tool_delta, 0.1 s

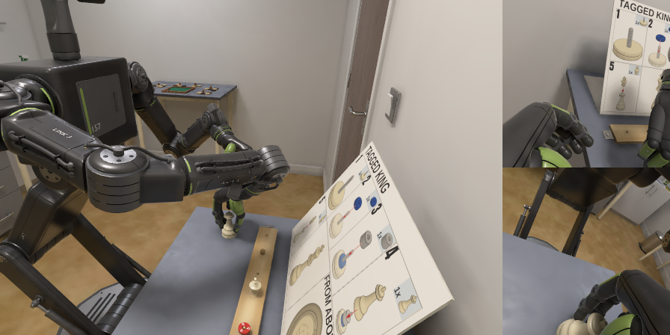R -47 453 613, 0 100 1, -81 -1 58, 22, tips 14 26 124, 24 63 126, 6 63 125, -10 40 60, -21 40 54. L -32 384 761, -9 62 -78, -99 0 11, 42, tips 15 -19 124, 21 -75 125, 4 -75 125, -12 -76 122, -28 -78 109. Base. Camera 481, 1 43 90, 100 -2 0

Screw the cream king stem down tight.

R500501512500500500485t504530490i497485495m500486494r500501498l500501498 L500499500500500500501t500500500i500500500m500501500r500499500l500500500 B500500500
